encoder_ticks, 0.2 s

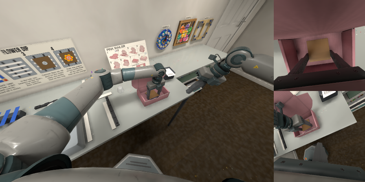R joints 84 63 -78 116 -82 78 -128, 546 -273 988, 9 34 -94, 3 -94 -34, 0. L joints 73 4 -84 77 -108 90 -77, 623 -76 817, 1 0 -100, 52 -86 0, 91. Torso joints 690. Base. Camera 134 6 1414, 66 8 -75, 11 -99 0
3006,2764,1160,3373,1118,2939,589,0,2882,2091,1089,2918,821,3076,1173,91,690,0,0,2048

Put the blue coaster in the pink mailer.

3006,2765,1160,3374,1118,2939,589,0,2900,2096,1102,2930,841,3093,1176,108,691,0,0,2048
